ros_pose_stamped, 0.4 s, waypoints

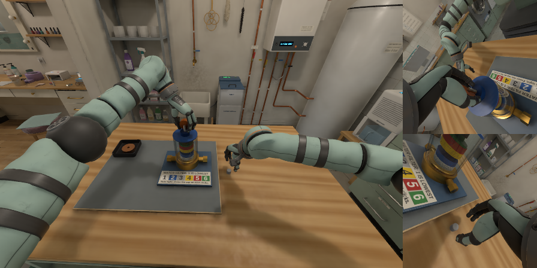R 561 -104 53, 0 0 -100, 94 34 0, 44, tips 13 11 104, 18 67 105, 3 67 105. L 598 74 190, 0 -1 -100, 39 92 0, 24, tips 12 -21 105, 17 -58 106, 3 -58 105. Base. Head 1 28. Camera 157 2 487, 81 2 -59, 2 -100 0
right_pose: {position: {x: 0.5609, y: -0.1037, z: 0.0525}, orientation: {x: -0.573, y: -0.820, z: 0.000, w: 0.000}}
right_gripper: {position: 0.0439}
right_thumb: {thumb_x: 0.0126, thumb_y: 0.0107, thumb_z: 0.1045}
right_index: {index_x: 0.0181, index_y: 0.0673, index_z: 0.1053}
right_middle: {middle_x: 0.0030, middle_y: 0.0671, middle_z: 0.1048}
left_pose: {position: {x: 0.5979, y: 0.0744, z: 0.1902}, orientation: {x: 0.200, y: 0.980, z: -0.002, w: 0.002}}
left_gripper: {position: 0.0244}
left_thumb: {thumb_x: 0.0125, thumb_y: -0.0207, thumb_z: 0.1046}
left_index: {index_x: 0.0174, index_y: -0.0576, index_z: 0.1056}
left_middle: {middle_x: 0.0033, middle_y: -0.0579, middle_z: 0.1055}
base: {forward: 0.0000, left: 0.0000, turn_left: 0.000}
head: {pan: 0.024, tilt: 0.495}

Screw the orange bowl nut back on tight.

right_pose: {position: {x: 0.5610, y: -0.1042, z: 0.0523}, orientation: {x: -0.573, y: -0.820, z: 0.000, w: 0.000}}
right_thumb: {thumb_x: 0.0127, thumb_y: 0.0109, thumb_z: 0.1045}
right_middle: {middle_x: 0.0030, middle_y: 0.0666, middle_z: 0.1048}
left_pose: {position: {x: 0.5968, y: 0.0730, z: 0.1921}, orientation: {x: 0.128, y: 0.992, z: 0.002, w: 0.002}}
left_gripper: {position: 0.0271}
left_thumb: {thumb_x: 0.0125, thumb_y: -0.0198, thumb_z: 0.1046}
left_index: {index_x: 0.0174, index_y: -0.0596, index_z: 0.1057}
left_middle: {middle_x: 0.0033, middle_y: -0.0589, middle_z: 0.1055}
base: {forward: 0.0000, left: -0.0001, turn_left: 0.000}
